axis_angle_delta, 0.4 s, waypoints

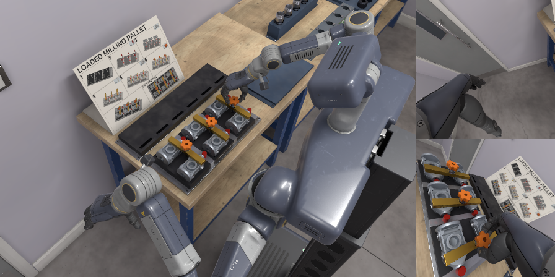R 443 -241 103, 0 0 -100, 83 55 0, 29, tips 14 25 124, 24 68 125, 6 68 125, -10 42 57, -22 41 51. L 403 439 272, -13 7 -99, -93 -35 10, 96, tips 15 12 123, 21 -106 124, 4 -106 125, -13 -107 122, -28 -104 102. Base. Camera -4 662 1215, 31 -50 -81, -83 -56 3

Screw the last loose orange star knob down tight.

right position: -0.1 0.0 -0.1; rotation: 0.00 0.00 -1.00 29.4; gripper: 1.4; thumb: 0.3 2.0 -0.5; index: -0.1 -1.1 -0.2; middle: 0.0 -0.9 -0.3; ring: 0.0 0.0 0.0; little: 0.1 -0.1 0.0
left position: 0.0 -0.1 0.0
base: 0.0 0.0 0.0
